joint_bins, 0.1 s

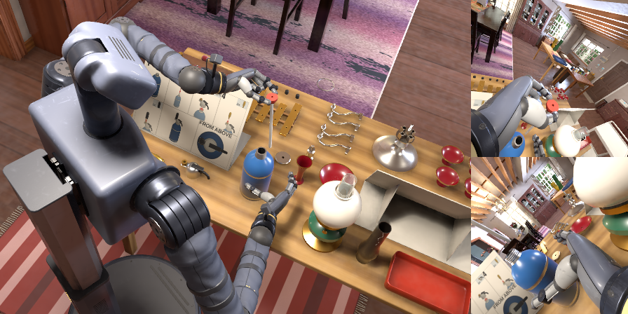R joints -1 36 -36 94 -138 -11 -106, 500 -120 156, 37 92 -14, 93 -38 -1, 96, tips 15 -28 114, 21 121 114, 4 122 116, -13 123 111, -28 117 92. L joints 71 36 -79 128 9 -64 151, 521 -42 462, 35 -88 -32, -93 -38 1, 16, tips 14 -24 124, 15 -66 125, 7 -45 63, -10 -43 56, -22 -42 51. Torso joints 827. Base. Camera -195 -606 1392, 43 40 -81, 75 -65 8

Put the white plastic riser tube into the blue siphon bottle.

128 128 128 128 128 128 128 255 128 128 128 128 128 128 128 128 128 128 128 128 128 128 128 132 125 128 128 136 122 124 4 128 128 128 128 128 128 128 128 128 128 128 128 128 128 128 128 128 128 128
